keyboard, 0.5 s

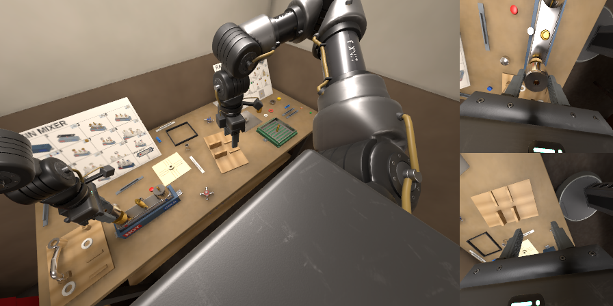R 3 410 386, 0 100 0, 41 0 -91, 57. L -377 485 146, 0 100 0, 64 0 -77, 47. Base. Camera 643, 0 79 61, 100 0 0

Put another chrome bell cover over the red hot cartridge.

L> f19 w1 x10
